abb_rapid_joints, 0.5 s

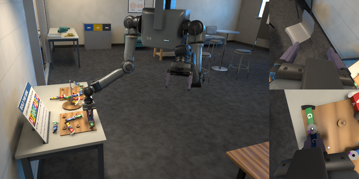R joints 14 -8 45 64 -11 -69 -80, 465 -343 31, 22 26 -94, 74 -68 -1, 17. L joints 14 12 2 123 -12 -89 26, 573 313 490, 73 18 -65, 24 -97 0, 94. Torso joints 648. Base. Camera 1453 543 854, -81 -43 -40, -48 88 4
T_ROB_R: MoveAbsJ [14.1,-8.3,44.8,63.8,-11.2,-68.8,-80.0], vmax, fine, tool0;
T_ROB_R: g_MoveTo 16.9;
T_ROB_L: MoveAbsJ [14.1,11.8,1.6,123.0,-11.7,-89.5,26.1], vmax, fine, tool0;
T_ROB_L: g_MoveTo 94.0;
Set_torso [647.9];
Set_base [0.0,0.0,0.0];

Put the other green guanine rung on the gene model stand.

T_ROB_R: MoveAbsJ [14.4,-8.4,46.3,79.0,-6.7,-81.4,-71.6], vmax, fine, tool0;
T_ROB_R: g_MoveTo 0.0;
Set_base [0.1,0.2,0.0];
